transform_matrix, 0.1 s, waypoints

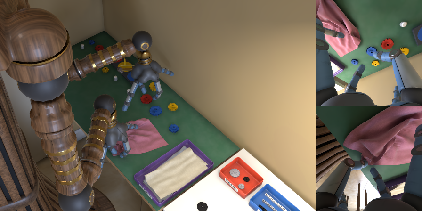R 326 -16 803, 9 -13 -99, 58 -80 16, 17, tips 0 -19 179, 145 0 158, 0 18 179, -145 0 159. L 543 158 907, 7 -12 -99, -36 92 -14, 44, tips 0 32 179, 146 0 158, 0 -32 179, -146 0 157. Base. Camera 21 -1018 2297, 29 59 -75, 91 -41 3
right matrix: 0.809 0.581 0.095 0.326 0.588 -0.799 -0.128 -0.016 0.002 0.159 -0.987 0.803; gripper: 0.017; thumb: 0.000 -0.019 0.179; index: 0.145 0.000 0.158; middle: 0.000 0.018 0.179; ring: -0.145 0.000 0.159
left matrix: -0.928 -0.365 0.070 0.543 -0.371 0.920 -0.124 0.158 -0.019 -0.141 -0.990 0.907; gripper: 0.044; thumb: 0.000 0.032 0.179; index: 0.146 0.000 0.158; middle: 0.000 -0.032 0.179; ring: -0.146 0.000 0.157
base: 0.000 0.000 0.000

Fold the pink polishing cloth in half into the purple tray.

right matrix: 0.813 0.575 0.092 0.327 0.582 -0.803 -0.126 -0.022 0.001 0.156 -0.988 0.800; index: 0.146 0.000 0.158; ring: -0.147 0.000 0.157
left matrix: -0.932 -0.358 0.058 0.543 -0.363 0.925 -0.117 0.158 -0.011 -0.130 -0.991 0.907; gripper: 0.045; ring: -0.145 0.000 0.158
